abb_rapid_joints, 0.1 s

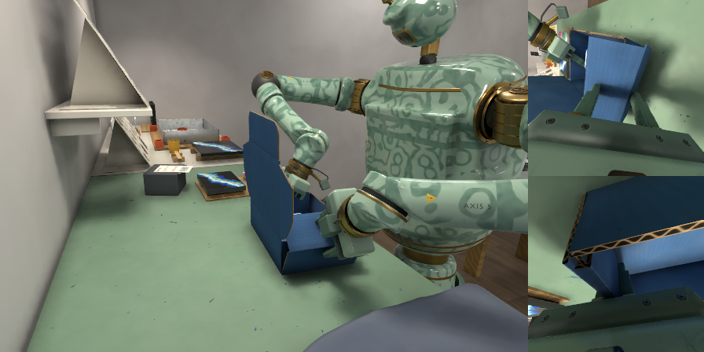R joints 110 26 -123 129 74 -89 145, 451 -111 26, 48 -3 -88, 8 100 0, 9. L joints 88 62 -91 111 138 -58 42, 451 145 84, -6 -76 -65, 5 65 -76, 55. Torso joints 242. Base. Camera 781 643 391, -35 -89 -30, -93 36 2
T_ROB_R: MoveAbsJ [110.5,26.0,-122.9,129.2,74.4,-88.7,145.2], vmax, fine, tool0;
T_ROB_R: g_MoveTo 9.2;
T_ROB_L: MoveAbsJ [87.9,61.7,-91.1,111.5,137.9,-57.6,41.6], vmax, fine, tool0;
T_ROB_L: g_MoveTo 55.3;
Set_torso [241.7];
Set_base [0.0,0.0,0.0];

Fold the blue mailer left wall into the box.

T_ROB_R: MoveAbsJ [110.4,25.9,-122.8,128.8,74.7,-88.4,145.1], vmax, fine, tool0;
T_ROB_R: g_MoveTo 7.1;
T_ROB_L: MoveAbsJ [91.7,58.1,-93.2,113.9,130.9,-56.6,51.3], vmax, fine, tool0;
